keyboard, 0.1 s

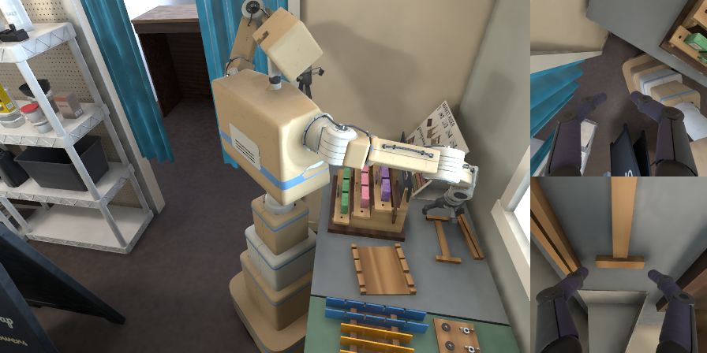R 620 973 883, 8 93 37, -98 0 22, 89, tips 0 -53 146, 0 52 147. L 128 675 1336, 0 100 0, 29 0 -96, 34, tips 0 26 146, 0 -25 147. Base. Camera 1813, -5 64 77, 100 8 0

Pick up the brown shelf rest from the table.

R> a1 f6 q1
